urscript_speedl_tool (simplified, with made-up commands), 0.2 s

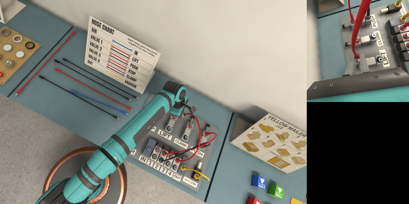R 302 813 203, 47 85 -24, -45 0 -89, 13. Base. Camera 961, 16 94 31, 99 -17 0

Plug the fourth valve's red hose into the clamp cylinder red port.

speedl(in_tool([0.150, 0.004, 0.145, 0.02, 0.03, 0.01]), a=5)
rq_move(255)
set_base([0.000, 0.000, 0.00])
